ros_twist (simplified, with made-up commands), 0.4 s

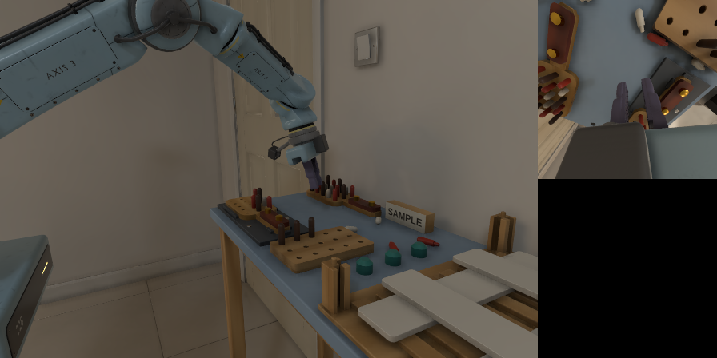R 725 80 97, 18 -21 -96, -74 -67 0, 18. Base. Camera 341 -554 278, 38 90 -23, 92 -40 -4

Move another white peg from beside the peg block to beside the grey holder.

twist: {linear: {x: 0.072, y: -0.162, z: -0.098}, angular: {x: 0.40, y: 0.41, z: 0.18}}
gripper: {position: 0.018}
cmd_vel: {linear: {x: 0.000, y: 0.000}, angular: {z: 0.000}}
